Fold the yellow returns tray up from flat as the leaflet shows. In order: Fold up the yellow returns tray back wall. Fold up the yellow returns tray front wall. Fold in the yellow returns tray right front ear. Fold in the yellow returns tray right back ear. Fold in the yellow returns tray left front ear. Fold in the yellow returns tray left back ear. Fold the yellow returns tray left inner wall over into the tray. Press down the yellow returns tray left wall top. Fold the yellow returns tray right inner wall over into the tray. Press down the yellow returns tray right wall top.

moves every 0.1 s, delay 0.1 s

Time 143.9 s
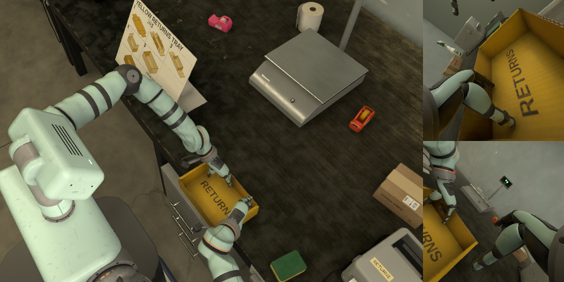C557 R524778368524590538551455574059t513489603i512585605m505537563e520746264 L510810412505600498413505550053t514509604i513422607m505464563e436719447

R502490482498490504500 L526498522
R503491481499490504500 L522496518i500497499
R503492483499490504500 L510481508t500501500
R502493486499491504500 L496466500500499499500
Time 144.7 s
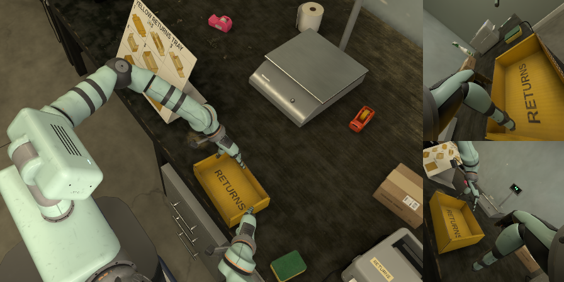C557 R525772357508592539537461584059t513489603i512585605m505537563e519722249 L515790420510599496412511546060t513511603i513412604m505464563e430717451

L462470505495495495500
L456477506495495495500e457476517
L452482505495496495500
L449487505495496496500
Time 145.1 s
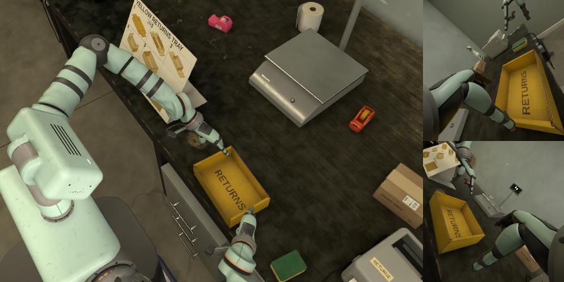C557 R525773357508592539538461584059t513489603i512585605m505537563e519722249 L500778423519598490410521538060t513511603i513412604m505464563e415702459

L449490506494495496500
L451491506494495495500
L458493504495496495500
L467496502496496495500
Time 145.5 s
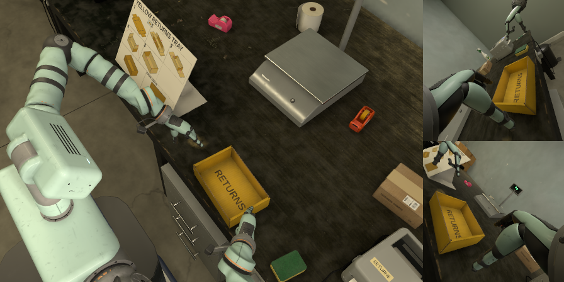C557 R525772357508592539537461584059t513489603i512585605m505537563e519722249 L479773427527595485409531529060t513511603i513412604m505464563e387706464

L482498500
L494499499
hold
hold
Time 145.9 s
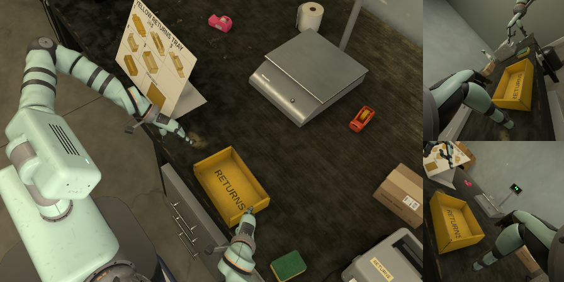C557 R525772357508592539538461584059t513489603i512585605m505537563e520723249 L472772427531594484410535526060t513511603i513412604m505464563e376708463

hold
hold
R498498499 L497499498
R498499498 L497499498
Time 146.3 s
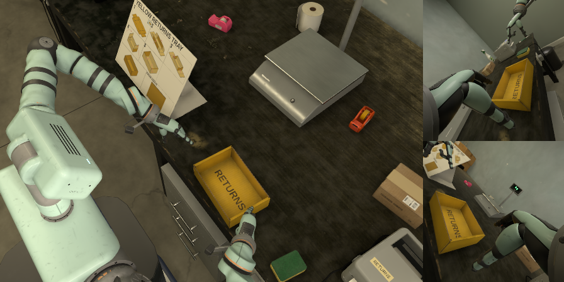C557 R525772357508592539538461584059t513489603i512585605m505537563e520723249 L472772427531594483410534526060t513511603i513412604m505464563e376708463

R498499498 L498499498
hold
hold
hold
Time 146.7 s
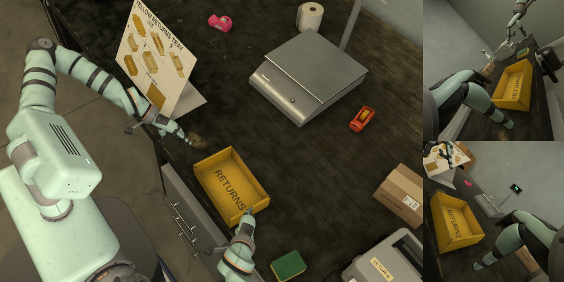C557 R524772357508592539538461584059t513489603i512585605m505537563e519722249 L472773427531594483410534526060t513511603i513412604m505464563e375708463

hold
hold
hold
hold
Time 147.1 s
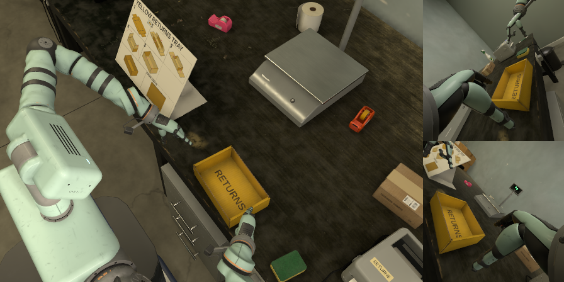C557 R524772357508592539538461584059t513489603i512585605m505537563e519722249 L472773427531594483410534526060t513511603i513412604m505464563e375708463

hold
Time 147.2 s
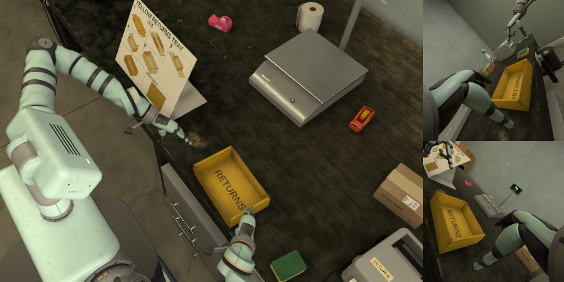C557 R524772357508592539538461584059t513489603i512585605m505537563e519722249 L472773427531594483410534526060t513511603i513412604m505464563e375708463

hold
hold
hold
hold
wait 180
done
